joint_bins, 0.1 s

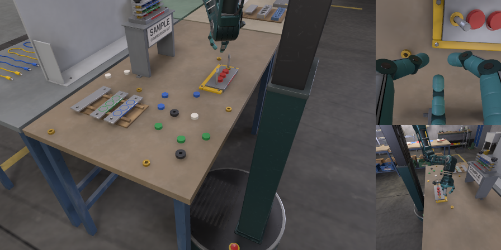R joints 57 13 90 -34 -82 -122, 251 -375 906, 0 1 -100, 45 89 0, 32, tips 0 -24 153, 21 12 153, -21 12 153. Torso joints 804. Base. Camera -155 763 1442, 35 -68 -65, -89 -45 -2

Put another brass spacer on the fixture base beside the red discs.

130 139 106 129 140 128 55 128 128 128 128 128 128 128 128 128 128 128 128 128
